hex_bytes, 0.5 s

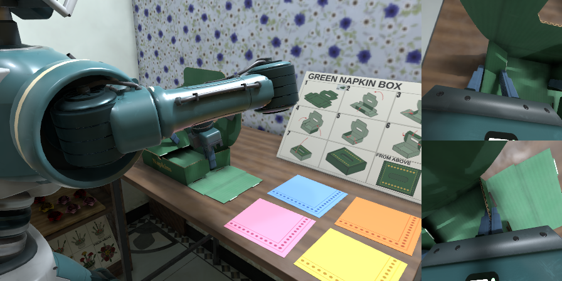R -3 394 814, 19 98 12, 50 1 -87, 2. L -134 359 936, 42 78 46, 69 5 -72, 36. Base. Camera 421, 0 37 93, 100 1 0

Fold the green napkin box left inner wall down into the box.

800800800800800800FFF7CD7C38328708C084BFFF800800800
